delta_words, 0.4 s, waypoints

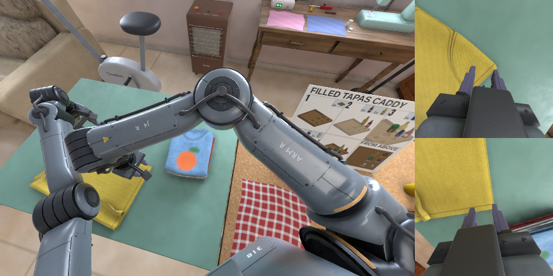R -270 555 128, -8 100 3, 36 0 93, 38. L -533 556 318, -13 99 4, 36 0 93, 39. Camera 1409, 0 90 43, 100 0 0

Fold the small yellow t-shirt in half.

R left 1 down 37 away 1 tipright 1 L left 3 down 35 away 1 tipright 1
